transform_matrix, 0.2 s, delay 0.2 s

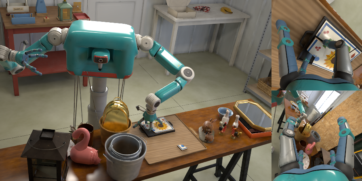R 352 -310 439, 20 98 -7, 98 -20 -5, 126, tips 0 -73 123, 72 0 123, 0 72 123, -72 0 123. L 322 322 37, -16 0 -99, -96 -23 16, 44, tips 0 30 123, 90 0 114, 0 -28 123, -90 0 113. Base. Camera 1856 43 1215, -85 10 -51, 5 99 11
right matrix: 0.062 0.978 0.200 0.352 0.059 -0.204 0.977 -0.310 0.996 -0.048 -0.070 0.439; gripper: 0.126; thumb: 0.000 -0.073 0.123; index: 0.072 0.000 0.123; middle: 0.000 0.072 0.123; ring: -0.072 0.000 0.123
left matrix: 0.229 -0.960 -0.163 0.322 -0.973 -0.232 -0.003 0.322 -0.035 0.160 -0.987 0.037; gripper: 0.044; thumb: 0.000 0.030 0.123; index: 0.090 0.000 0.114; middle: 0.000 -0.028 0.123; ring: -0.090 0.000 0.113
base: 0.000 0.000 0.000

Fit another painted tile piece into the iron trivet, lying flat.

left matrix: 0.230 -0.959 -0.164 0.318 -0.973 -0.232 -0.004 0.321 -0.035 0.160 -0.986 0.031; gripper: 0.029; thumb: 0.000 0.027 0.123; index: 0.092 0.000 0.112; middle: 0.000 -0.025 0.122
